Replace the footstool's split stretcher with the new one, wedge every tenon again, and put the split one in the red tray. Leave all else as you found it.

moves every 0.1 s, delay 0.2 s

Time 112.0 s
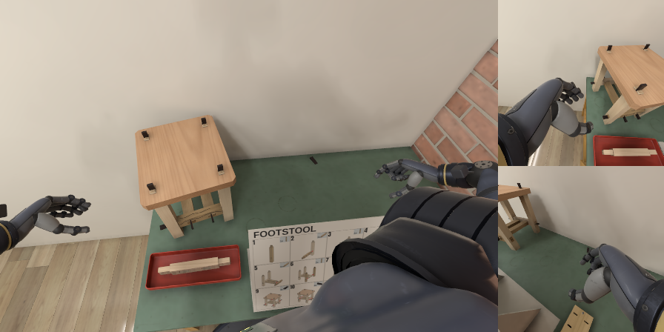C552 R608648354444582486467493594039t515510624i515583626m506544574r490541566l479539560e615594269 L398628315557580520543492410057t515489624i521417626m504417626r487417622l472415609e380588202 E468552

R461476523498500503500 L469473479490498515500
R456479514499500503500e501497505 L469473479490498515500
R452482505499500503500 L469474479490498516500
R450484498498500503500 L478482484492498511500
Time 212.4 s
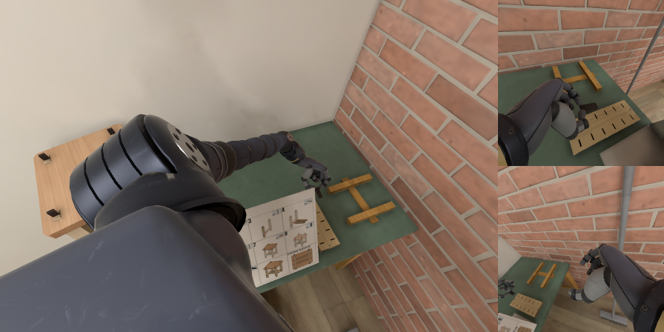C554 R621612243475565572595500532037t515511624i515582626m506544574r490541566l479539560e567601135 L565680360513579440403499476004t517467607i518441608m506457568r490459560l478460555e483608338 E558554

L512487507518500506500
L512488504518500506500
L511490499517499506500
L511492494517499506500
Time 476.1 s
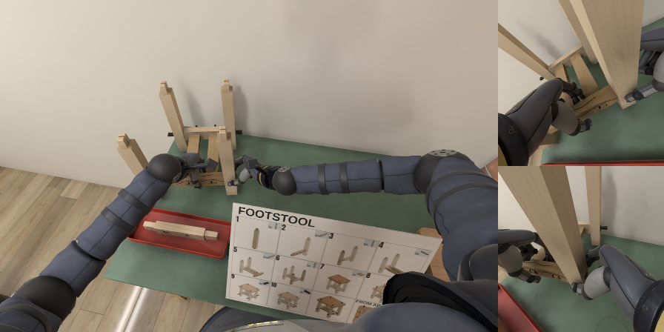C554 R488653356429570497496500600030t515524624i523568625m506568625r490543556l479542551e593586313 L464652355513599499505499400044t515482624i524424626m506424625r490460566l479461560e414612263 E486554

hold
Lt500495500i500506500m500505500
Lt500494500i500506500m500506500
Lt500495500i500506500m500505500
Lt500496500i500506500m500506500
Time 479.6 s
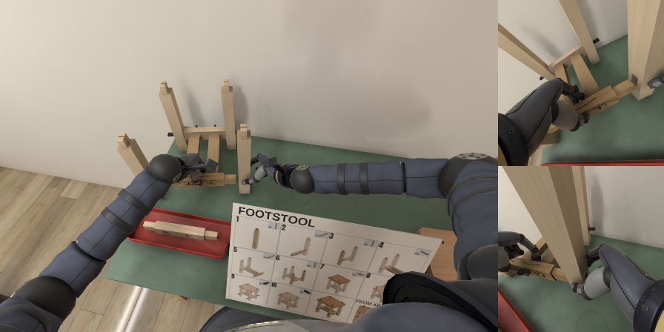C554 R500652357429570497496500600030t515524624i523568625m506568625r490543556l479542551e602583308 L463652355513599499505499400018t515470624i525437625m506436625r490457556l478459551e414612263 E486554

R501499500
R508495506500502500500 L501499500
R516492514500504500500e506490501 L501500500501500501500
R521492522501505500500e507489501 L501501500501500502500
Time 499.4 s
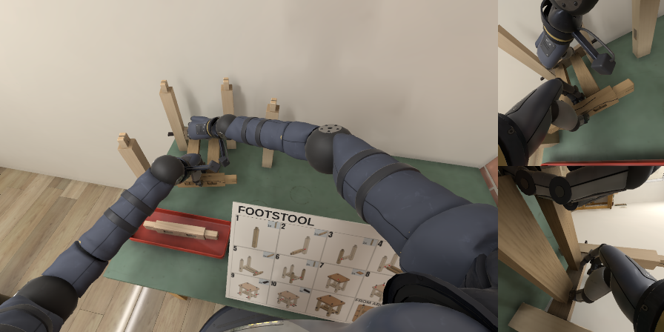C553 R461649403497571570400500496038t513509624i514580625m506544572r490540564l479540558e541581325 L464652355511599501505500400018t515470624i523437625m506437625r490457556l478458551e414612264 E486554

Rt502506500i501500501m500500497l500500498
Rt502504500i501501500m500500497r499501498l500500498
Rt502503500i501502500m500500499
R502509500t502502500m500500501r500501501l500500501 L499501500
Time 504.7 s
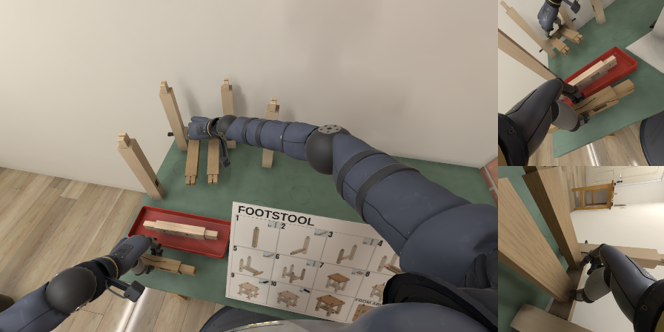C553 R461650403496571570400499496036t512510625i514579625m506543573r490540565l478539558e541582325 L438659293511599499481501402018t515470624i524437625m506437625r490457556l478458551e377590212 E486554

L500514503
hold
hold
L499502502
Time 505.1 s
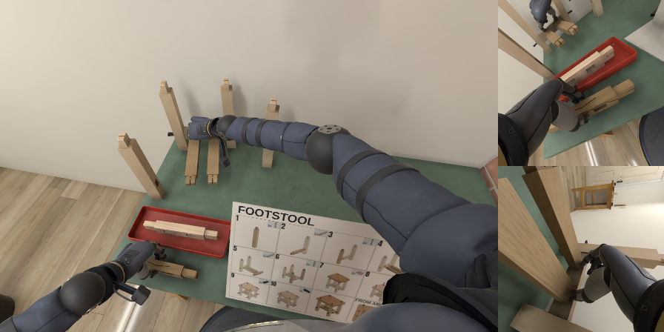C553 R461650403496571570400499496036t512510625i514579625m506543573r490540565l478539558e541582325 L438667293511599498481500402018t515470624i524437625m506437625r490457556l478458551e380594212 E486554

hold
Lt503479493i498511496m500510496
Lt501493498i499504499m500503499
Lt500501500i500499500m500499500
Lt500502500i500498500m500498500
Lt500503500i500497500m500497500
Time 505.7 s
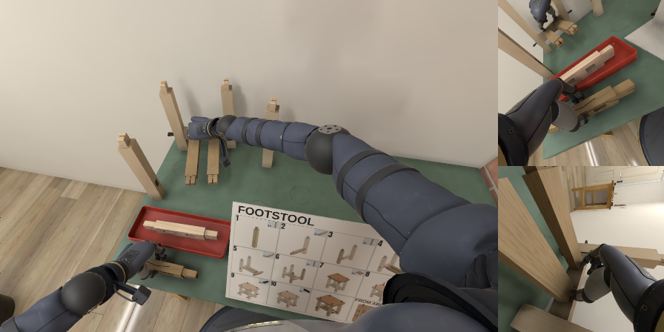C553 R461650403496571570400499496036t512510625i514579625m506543573r490540565l478539558e541582325 L438667293511599498481500402019t515471624i524437625m506437625r490457556l478458551e380594212 E486554

Lt500504500i500496500m500496500
Lt500511500i500488500m500489500r500502504l501502504
Lm500489500r500501504l500501503
Lt500507500r500502507l501502506
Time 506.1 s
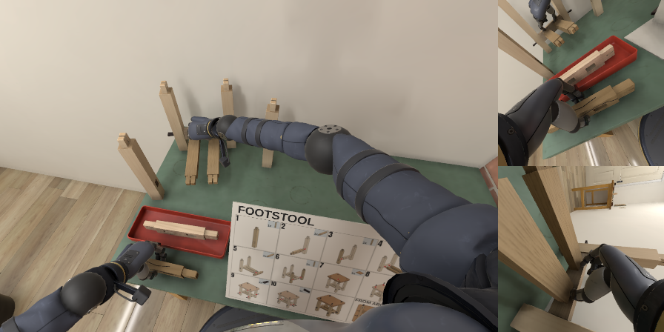C553 R461650403496571570400499496036t512510625i514579625m506543573r490540565l478539558e541582325 L438667293510599498481500402026t515474624i524434625m506434625r490457556l478458551e380594212 E486554

Li500497500
Lr500500504l500500503
Lr500500502l500500502
Lr500500502
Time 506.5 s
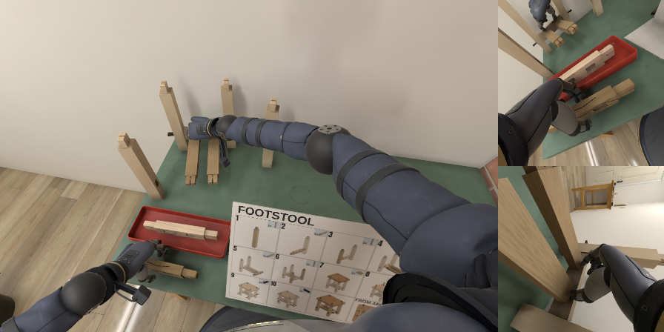C553 R461650403496571570400499496036t512510625i514579625m506543573r490540565l478539558e541582325 L438667293510599498481500402046t515484624i524423625m506423625r490459562l478460557e380594212 E486554

hold
Lr500500502l501500501
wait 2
L500489502t501497500i500502500m500502500
L500477502t501492499i500504499m500504499r500500498l500500499
L499471502t500499500i500501500m500501500r500501500l500501500
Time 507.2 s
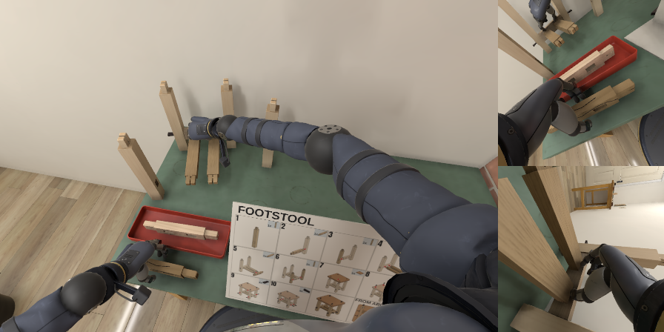C553 R461650403496571570400499496036t512510625i514579625m506543573r490540565l478539558e541582325 L438667293511599498481500402046t515484624i524423625m506423625r490459566l479460559e379593212 E486554

L500473504i500499500
L505478515r500500501
L511485527499499500500
L517493538
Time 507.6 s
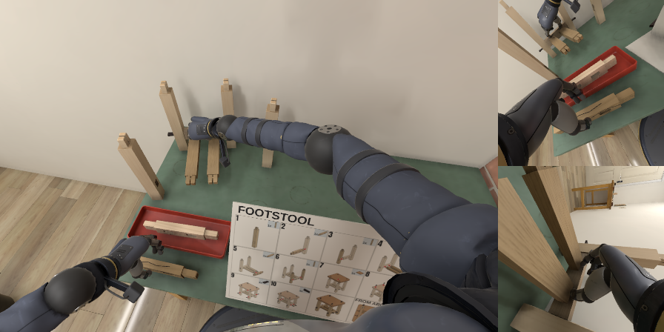C553 R461650403496571570400499496036t512510625i514579625m506543573r490540565l478539558e541582325 L438656294510599499481501402041t515481624i524425625m506425625r490460566l479461559e377589212 E486554

L521499544500499500500e521531537
R502511500 L522501547500498500500
R502510500 L520502544
L512502528
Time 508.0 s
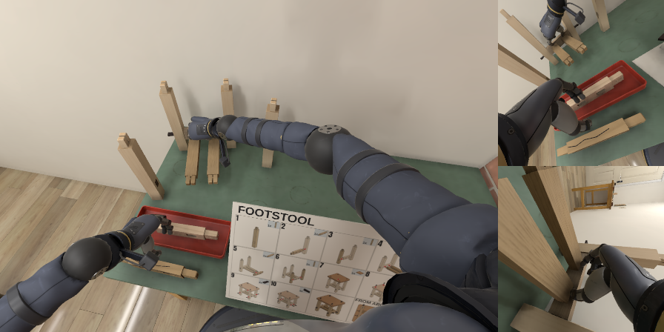C553 R461650403496571570400499496036t512510625i514580625m506543573r490540565l478539558e541582325 L445652307510599498482500402044t515482624i524424625m506424625r490460566l479461559e382599224 E486554

L504501512
hold
hold
hold
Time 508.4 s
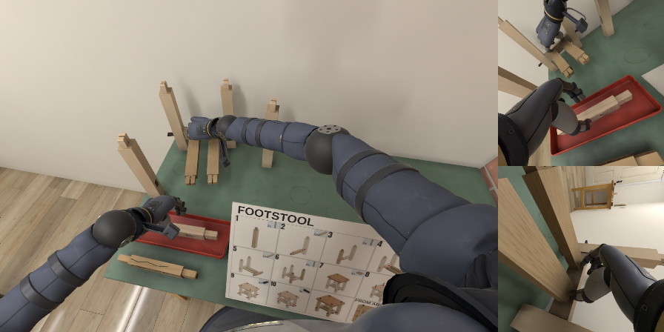C553 R461650403496571570400499496036t512510625i514580625m506543573r490540565l478539558e541582325 L451652319510599498483500401044t515482624i524424625m506424625r490460566l479461559e389606234 E486554

hold
L499512502500499500500
L498522502
L499527502
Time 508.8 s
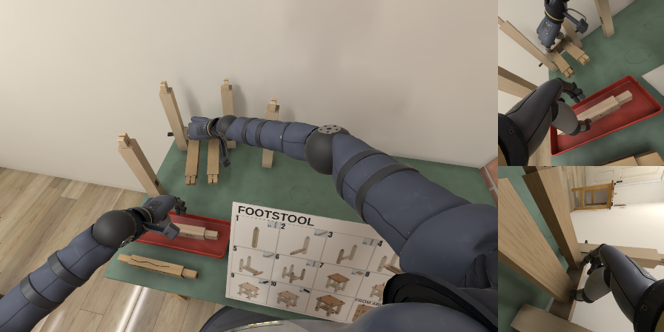C553 R461650403496571570400499496036t512511625i514580625m506543573r490540565l478539558e541582325 L451652319510599499484500401044t515482624i524424625m506424625r490460566l479461559e389606234 E486554

L499525502500499500500
L500522502
L499517502
L499509502
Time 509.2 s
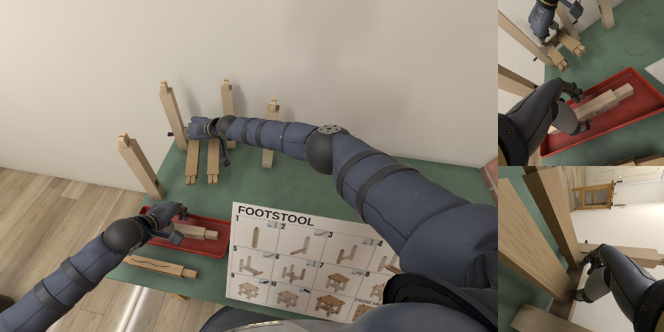C553 R461650403496571570400499496036t512511625i514580625m506543573r490540565l478539558e541582325 L451663319510599499485500401044t515483624i524424625m506424625r490460566l479461559e392608233 E486554

hold
hold
Lt500496500i500504500m500504500
Lt500495500i500505500m500505500
Lt500495500m500505500
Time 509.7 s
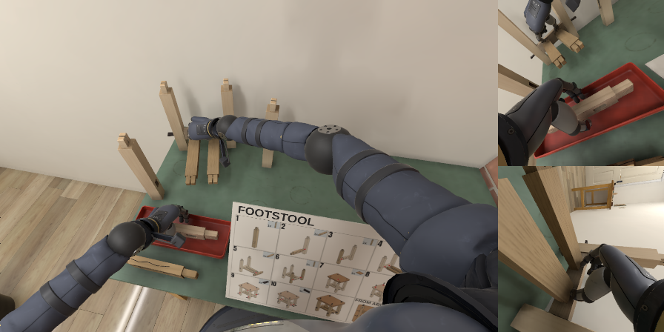C553 R461650403496571570400499496036t512511625i514580625m506543573r490540565l478539558e541582325 L451666319510599499485500401044t515483624i524424625m506424625r490460566l479461559e393609232 E486554

Lt500496500i500505500m500505500
Lt500496500i500505500m500505500
Lm500505500
Lt500496500i500505500m500505500
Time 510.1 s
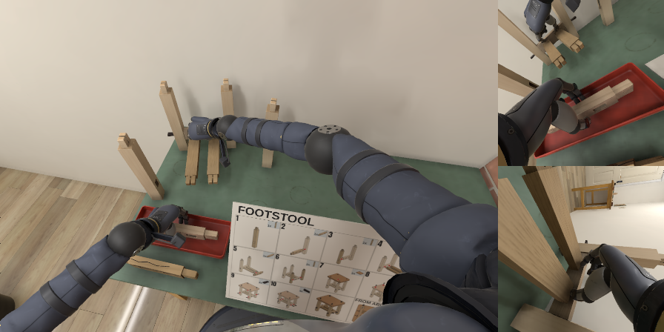C553 R461650403496571570400499496036t512511625i514580625m506543573r490540565l478539558e541582325 L451666319510599499485501401033t515477624i524429625m506430625r490460566l479461559e393609232 E486554

Lt500496500i500505500m500505500
Lt500496500m500505500
Lt500499500i500505500m500501500
Lt500495498i499502499m500503498
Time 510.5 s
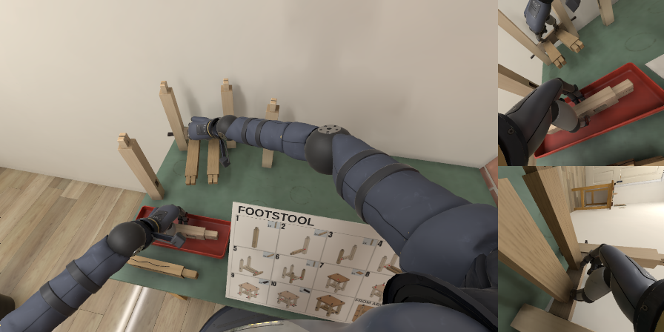C553 R461650403496571570400499496036t512511625i514580625m506543573r490540565l478539558e541582325 L451666319510599499485501401023t515473624i524435625m506436626r490460566l479461559e393609232 E486554

Lt501484495i499507497m500508496r500500497l500499498
Lt503473491i498511496m500512495l501500497
Lt503472490i498513496m499513495r500500497l501499497
Lr500500497l501499497
Lm499514494r500500497
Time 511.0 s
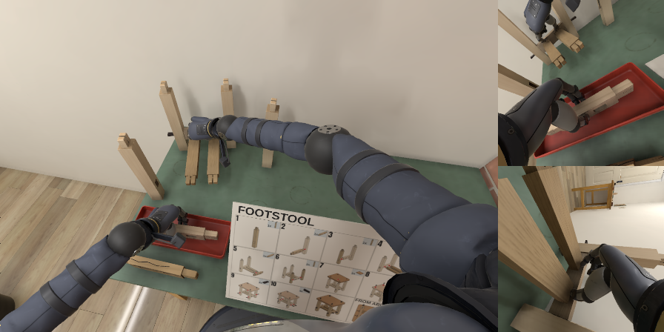C553 R461650403496571570400499496036t512511625i514580625m506543573r490540565l478539558e541582325 L451666319510599499485500401019t515471624i524437625m506437625r490460564l479461558e393609232 E486554

Lr500500497l500500498
Lr500500497l500500498
hold
L500500502r500499497l500499498
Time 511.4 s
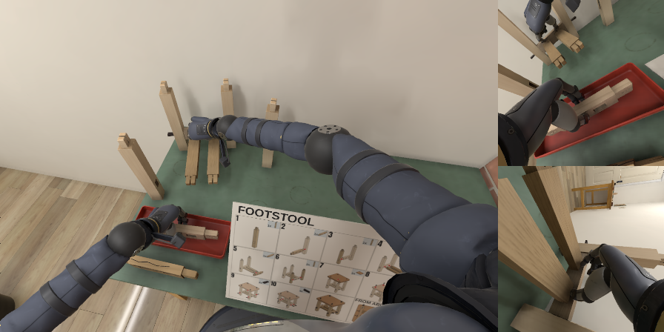C553 R461650403496571570400499496036t512511625i514580625m506543573r490540565l478539558e541582325 L451666319510599499485501401018t515471624i523437625m506438625r490460560l479460554e393609232 E486554

L500491502
L501482504
L507479511500497500500t502474490r500499499l500499499
L514481519500495500500
